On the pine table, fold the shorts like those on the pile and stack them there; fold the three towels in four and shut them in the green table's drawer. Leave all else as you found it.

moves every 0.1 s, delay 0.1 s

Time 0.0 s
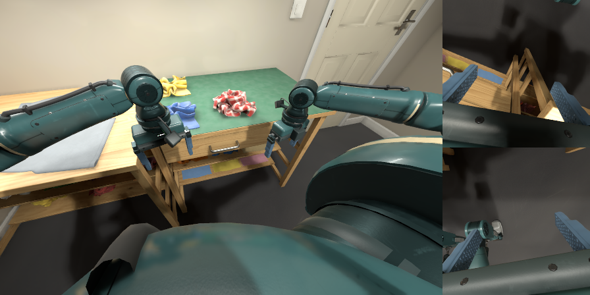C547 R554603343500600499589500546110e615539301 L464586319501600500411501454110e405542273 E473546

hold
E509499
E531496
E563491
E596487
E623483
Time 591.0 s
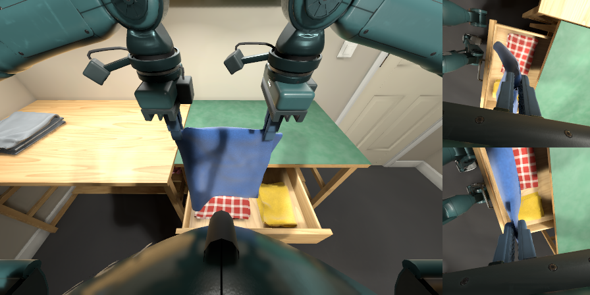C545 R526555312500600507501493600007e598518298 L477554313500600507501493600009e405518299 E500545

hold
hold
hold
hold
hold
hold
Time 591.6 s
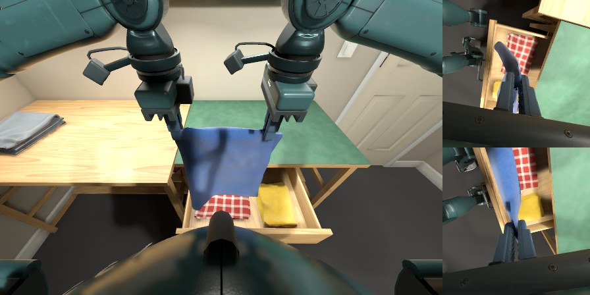C545 R526555312500600507501493600007e598518298 L477554313500600507500493600009e405518299 E500545

hold
hold
hold
hold
hold
R501507501 L501507501
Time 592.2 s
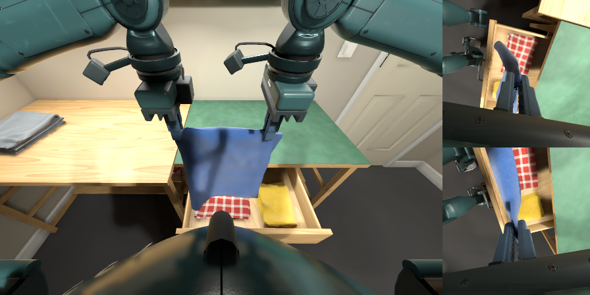C545 R526555312500600507501493600007e598518298 L477554313500600507500493600009e405518299 E500545

R502515503499500500500 L502515503499500500500
R503523504498500500500 L503523503
R504529503498500500500 L503529503498500500500
R503532501498500500500 L503532501
R502532499498500500500 L502532499498501500500
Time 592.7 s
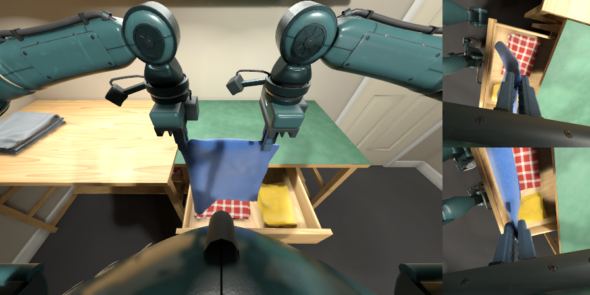C545 R527568314500600504501496600007e600526298 L479567314500600504500496600009e405525301 E500545

R501532496497500500500 L501532496498501500500
R500532494497500500500 L500532494497500500500
R500532494496500500500e502513500 L499531493497500500500e496513500
R500531495496499500500 L499531494496500500500
R500529500496499500500 L500530500496500500500
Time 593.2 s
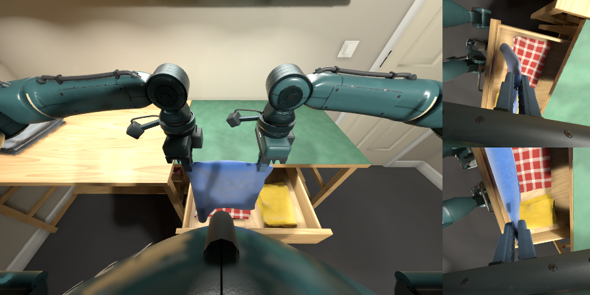C545 R527586311500600498501502600007e601534299 L479585311500600498501502600009e404534302 E500545

R500528508497500500500 L500528508497500500500
R500525516498500500500 L500524516498500500500
R500521522498500500500 L499521522499500500500
R501520524 L499521524
R501521524 L500522524
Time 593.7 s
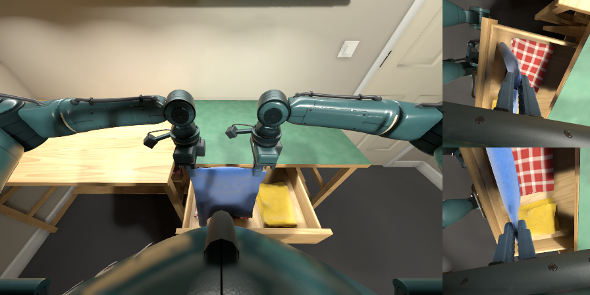C545 R527600320500600494500506600007e599541301 L479599321500600495501505600009e406542303 E500545

R500522523 L500522523
R500523523501500500500 L500523523501500500500
R501524523 L500523522502500500500
R501524522502500500500 L499524522e508507503
R500525520503500500500 L499526520502500500500
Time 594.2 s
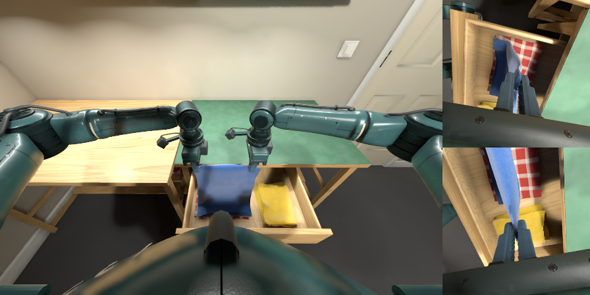C545 R528613333500600496500504600007e595548303 L479612333500600496500504600009e411548305 E500545

R500525518503500500500 L500525518504500500500
R501520513502500500500e494507502 L500520512
R501512507502500500500e497503501 L500512507502501500500
R500505503e500500500 L499505503
L499501501
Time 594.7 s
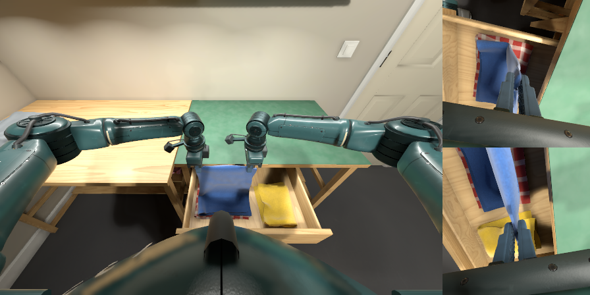C545 R527622339500600500500500600007e592551303 L479621339500600500501500600009e413552306 E500545

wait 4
R501500500
hold
hold
R501503504 L499503505
R501507509 L499507509501499500500
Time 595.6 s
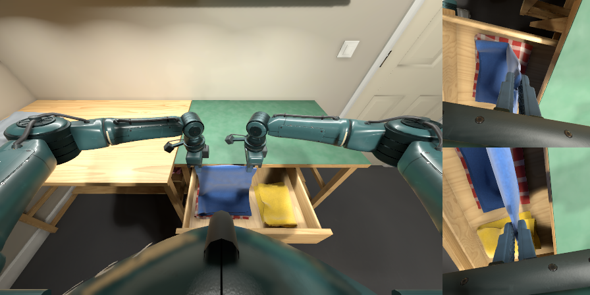C545 R528622340500600500500500600007e592551304 L479621340500600500501500600009e414552306 E500545

R501513512502500499500 L500513511502499500500
R501518511503500499500 L499518511503500501500
R500521502503500500500 L499520502504500501500
R500520492504500500500 L499520492504500500500
R501518485504500500500 L499518485504500500500
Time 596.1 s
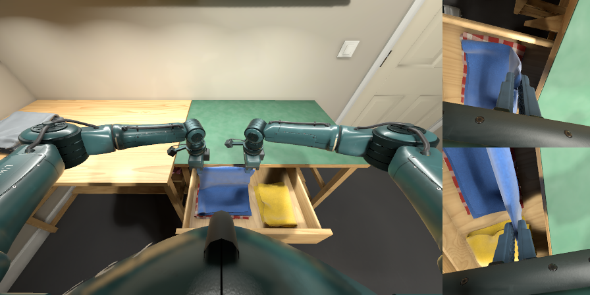C545 R527632342500600505501495600007e590556303 L479631342500600505500495600009e415556305 E500545

R501517483503500500500 L499517482503500500500
R501516482503500499500 L500516481503500500500
R500516481503500500500 L499516481
R500516482503500500500 L499516482502500500500
R501517483503500500500 L499517482503500500500e498506497
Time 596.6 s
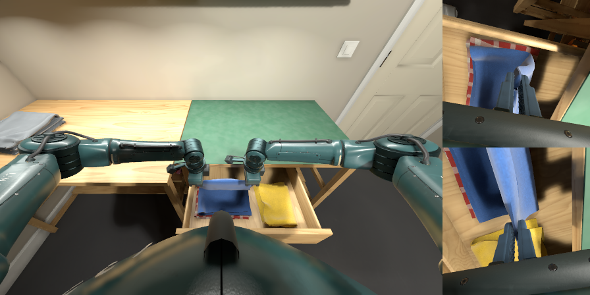C545 R527641332500599510500490599007e593561300 L479639333500599510500490599009e411561302 E500545

R501518483503500500500 L499518482
R501519483502500499500e500508497 L500518483502501500500
R500518484503500499500e500508497 L499518484503501500500
R500519484503500500500e500510496 L499519484503500500500
R501520486502500500500 L499520485503500500500
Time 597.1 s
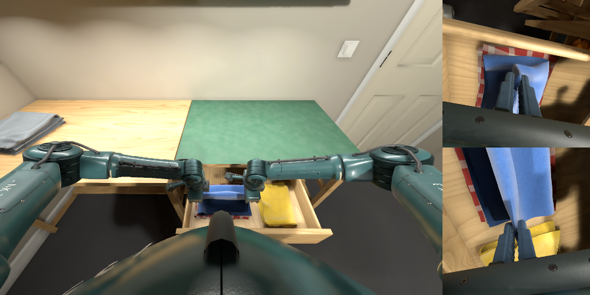C545 R527651323500599515500485599007e594566298 L479650324500599515500485599009e411566300 E500545

R501519487502500500500 L499519486
R500515491 L499515490
R501510494 L500509494
R501505497 L499504498
L499502499
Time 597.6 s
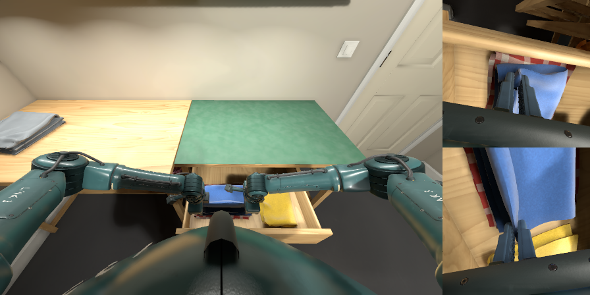C545 R527657319500599517501483599007e594570296 L479656319501599517500483599009e411570298 E500545

hold
hold
R501501500 L499501499500500501500
R501503500501501499500 L499503499
R501504500 L499505499501500501500
R501504500 L499504499
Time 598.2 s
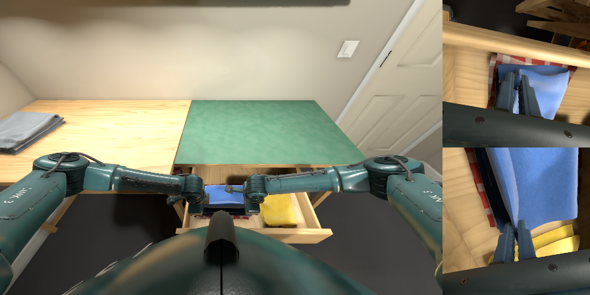C545 R527658318500599517501483599007e593571296 L479657319500598517500483598009e412571298 E500545

L499502499
hold
hold
R500501499499500500507 L499500499498500501510
R500501497497500500513 L499500497496500501512
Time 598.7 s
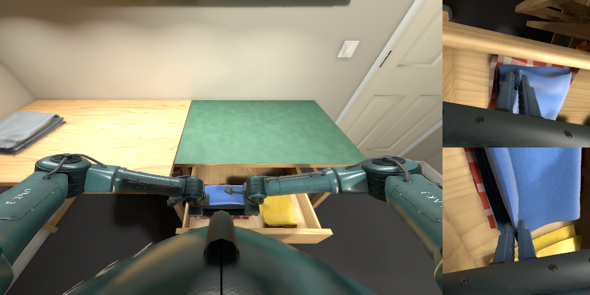C545 R528659318500599516501484599009e593571296 L479658318499599517500483599017e412572298 E500545

R500500497496500500500 L500500497495500500500
R500499497495500500508 L501500497495500500507
R499499496495500500500 L501499497495500500500
R499499496496500500507 L501499496495500500506
R500500497497500500500 L500500496496500500500
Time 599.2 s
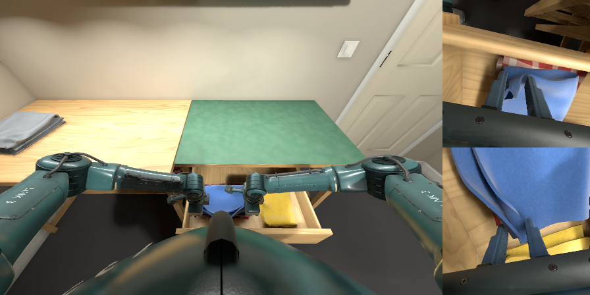C545 R528659316500600508501492600034e593571297 L479658316499600507500493600034e412571299 E500545

R500500497498500500506 L500500497498500500506
R500500496 L500500497
R500500496 L500500496
R500501497
hold
